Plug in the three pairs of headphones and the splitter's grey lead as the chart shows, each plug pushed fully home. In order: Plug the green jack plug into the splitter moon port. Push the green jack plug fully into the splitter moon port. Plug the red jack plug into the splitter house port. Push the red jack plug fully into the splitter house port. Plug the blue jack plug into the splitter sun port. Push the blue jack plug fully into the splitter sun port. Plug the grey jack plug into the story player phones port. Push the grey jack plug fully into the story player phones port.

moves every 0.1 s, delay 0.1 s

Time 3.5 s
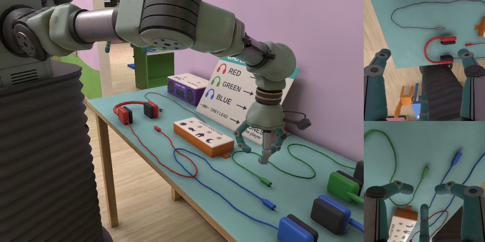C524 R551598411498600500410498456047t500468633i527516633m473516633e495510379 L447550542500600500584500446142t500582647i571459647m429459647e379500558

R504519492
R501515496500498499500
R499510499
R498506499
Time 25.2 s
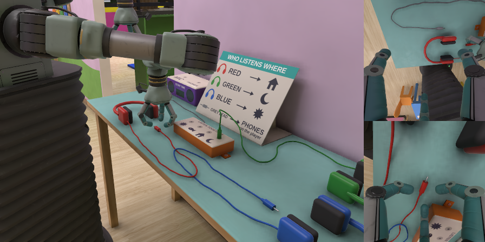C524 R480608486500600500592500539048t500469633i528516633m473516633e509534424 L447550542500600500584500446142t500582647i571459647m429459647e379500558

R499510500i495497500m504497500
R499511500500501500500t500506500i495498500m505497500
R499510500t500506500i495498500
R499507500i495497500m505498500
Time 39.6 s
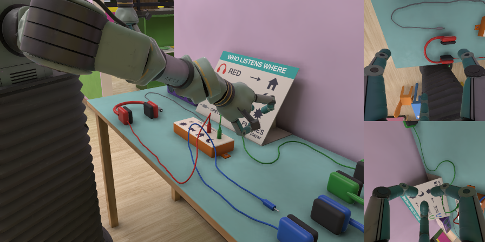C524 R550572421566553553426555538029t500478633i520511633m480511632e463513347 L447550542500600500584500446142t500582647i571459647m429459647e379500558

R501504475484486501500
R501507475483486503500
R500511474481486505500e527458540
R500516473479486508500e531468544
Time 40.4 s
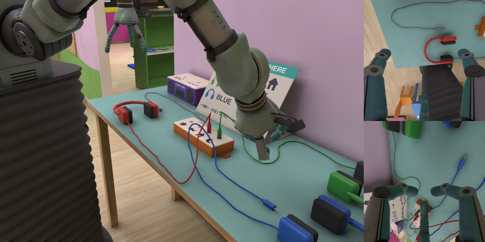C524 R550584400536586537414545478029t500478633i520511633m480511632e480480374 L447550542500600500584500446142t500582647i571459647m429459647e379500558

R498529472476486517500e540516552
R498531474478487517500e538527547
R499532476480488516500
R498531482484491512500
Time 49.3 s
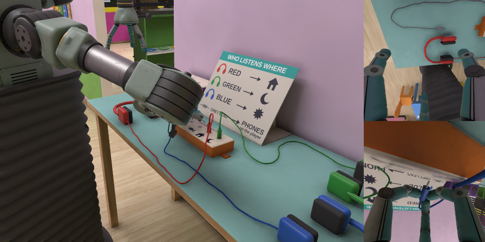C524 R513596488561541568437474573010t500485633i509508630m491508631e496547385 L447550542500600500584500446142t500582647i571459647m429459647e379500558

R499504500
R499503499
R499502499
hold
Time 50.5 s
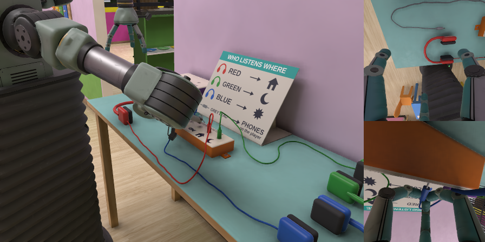C524 R513598488561540568437474573009t500485633i506508631m492508631e496549385 L447551542500600500584500446142t500582647i571459647m429459647e379500558

R493498495496500503500
R492499495493499504500t500512493i493492492m510491492
R492500495490498505500
R493501496487497506500i494491493
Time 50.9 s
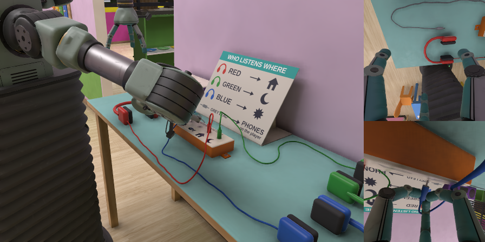C524 R511597487559547565437476574009t500485633i506509631m492509631e496547385 L447551542500600500584500446142t500582647i571459647m429459647e379500558

R494503497484496506500
R495504498481494506500
R496504498479492506500
R497502498478491507500
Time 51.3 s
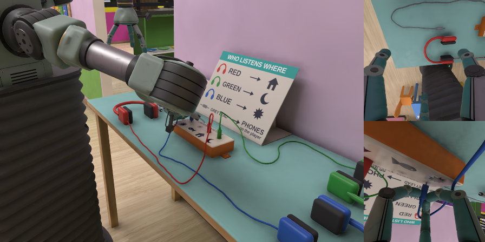C524 R510599486552564557434487574008t500485634i505509630m493508630e498543387 L447550542500600500584500446142t500582647i571459647m429459647e379500558

R497502498480491507500
R497502499487494505500
hold
hold
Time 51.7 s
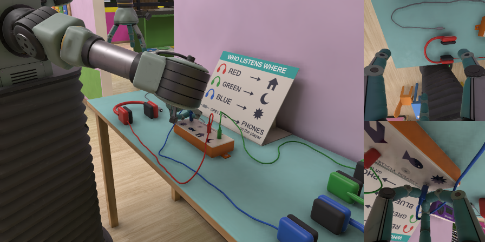C524 R509599485542578546428498569008t500485634i504509630m493507630e500542391 L447550542500600500584500446142t500582647i571459647m429459647e379500558

hold
R499500499500500500500i495491494
R499498499t500507494i500494497m503495497
R500497499497500503500t500499498i508499501m495500501
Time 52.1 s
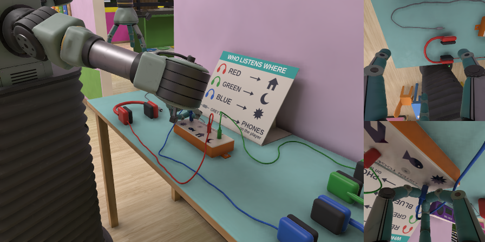C524 R509599485542578546428498569008t500485634i504509630m493507630e500542391 L447550542500600500584500446142t500582647i571459647m429459647e379500558

R501496498493500506500t500495498i513502502m490503502
R501494498489499509500t500495499i512504503m489503503
R501492499486498511500i509502502m491503502
R500490500485498512500t500499500i503500501m493502501
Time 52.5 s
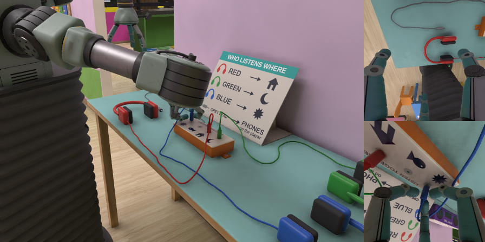C524 R509599484535586538427499569023t500479633i516511632m484510632e501542392 L447550542500600500584500446142t500582647i571459647m429459647e379500558

R500490501486498512500
R499492501491499508500
hold
Rm499500501
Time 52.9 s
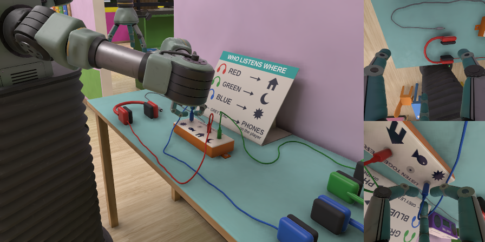C524 R509596484522594525426499567027t500479632i518510633m480511633e503543399 L447551542500600500584500446142t500582647i571459647m429459647e379500558

R499498500499500500500m500500501
hold
Rm501500500
hold
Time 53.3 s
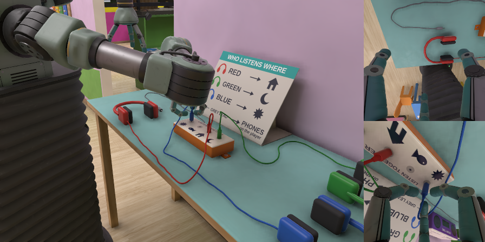C524 R509596484522595524426500567027t500479632i518510633m480511633e504543400 L447550542500600500584500446142t500582647i571459647m429459647e379500558

Rm501500500
Rm501499500
hold
R500499499
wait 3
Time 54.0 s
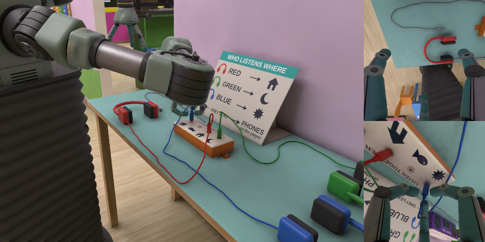C524 R509596484522595524426500567026t500479632i518510633m482510633e504543400 L447550542500600500584500446142t500582647i571459647m429459647e379500558

R498494500t500503500i497499500m503498500
R498491500t500505500i496498500m505498500
R499491500i496498500m505498500
R499495500t500504500i496497500m505497500
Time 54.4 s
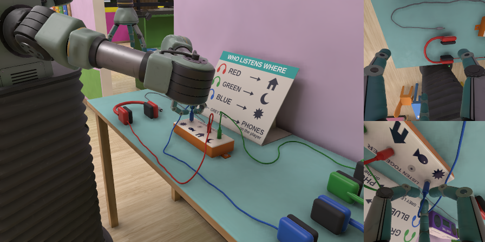C524 R509595484522595524426500567019t500483632i515509633m486509633e504543400 L447550542500600500584500446142t500582647i571459647m429459647e379500558

R499499500t500504500i496497500m504497500
R499501500t500504500i496497500m504497500
R498505500t500504500i495498500m505497500
R498507499t500504500i495498500m505497500
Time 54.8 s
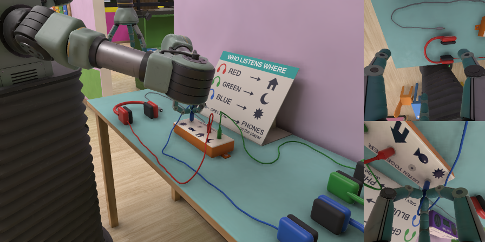C524 R510595484522595524426500567008t500488632i511506633m491506633e504542400 L447550542500600500584500446142t500582647i571459647m429459647e379500558

R498509499t500504500i495498500m505497499
R499510499t500501499i498499499m503498498
R499511500t500503498i496497497m506497495
R499512501t500506497i493495496m509495493
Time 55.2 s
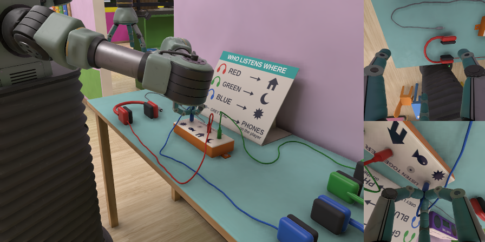C524 R509597484523594525426500567004t500489632i508505631m492505634e504543400 L447550542500600500584500446142t500582647i571459647m429459647e379500558

R498511501i493495496
R497510500t500506498
R497506498
R497506497
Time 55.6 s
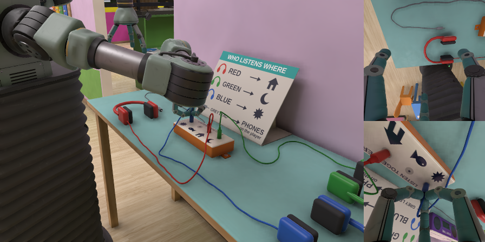C524 R509598484522594524426500567004t500489631i508506631m492505633e503544400 L447550542500600500584500446142t500582647i571459647m429459647e379500558

R498506497
R500506497
hold
hold
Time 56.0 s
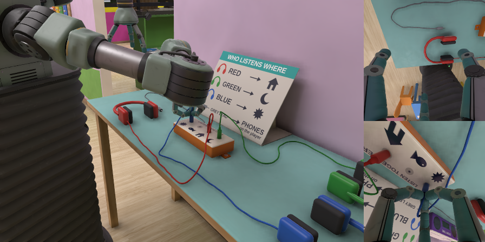C524 R509598484522594524426500567004t500490631i508506631m493505633e503544400 L447550542500600500584500446142t500582647i571459647m429459647e379500558

hold
R499505498500500500500 L496499498
R499503498t500501499i497497498m504497496 L491499496
R499501499t500494501i505501501m495502499 L482499493
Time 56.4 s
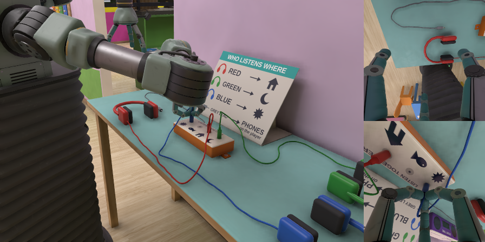C524 R509598484522594525426500567004t500490631i508506631m492505633e503543400 L446550542500600500584500446142t500582647i571459647m429459647e379500558

R499498499t500489502i511505501m489505499 L476499491
R499493499t500488502i513506502m489506500 L471499491
R498489499t500494500i510505502m490505500 L471498492
R497485498i504502501m493504501 L476498495500500500500
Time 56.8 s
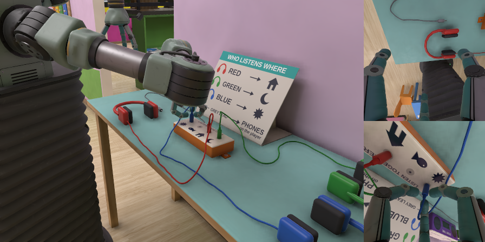C524 R509597483522594524426500567025t500478633i518510632m483510632e503543399 L438551538500600500584500446142t500582647i571459647m429459647e373501562

R495482497 L483499498
R493478494i499500500
R491476492 L496499500
R489475492502498501500m500500501
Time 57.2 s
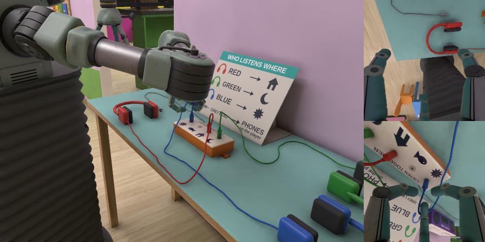C524 R508590482522594525426500567031t500478632i520512632m478513632e504540398 L433550538500600500584500446142t500582647i571459647m429459647e368501565

R489476494504494502500m502498500
R490479502506489504500m503498500
R492483510508485506500
R493485519510480507500
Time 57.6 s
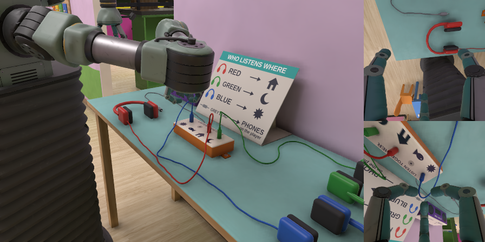C524 R504582482516593532420494560029t500478632i519511632m480512633e503534394 L432550538500600500584500446142t500582647i571459647m429459647e368501565

R494485526511477507500
R492486534509474506500
R490487541507472504500
R486490549502472501500
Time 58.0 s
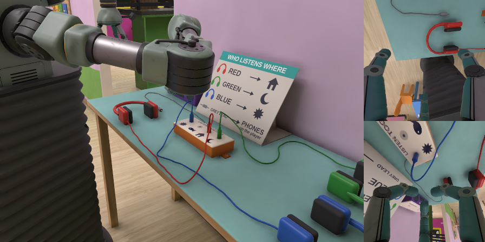C524 R501577492496589545407480531029t500478632i519511632m481511633e503535395 L432550538500600500584500446142t500582647i571459647m429459647e368501565

R482492554498472498500
R476495557495472495500
R472499556493472494500
R469506551492473494500
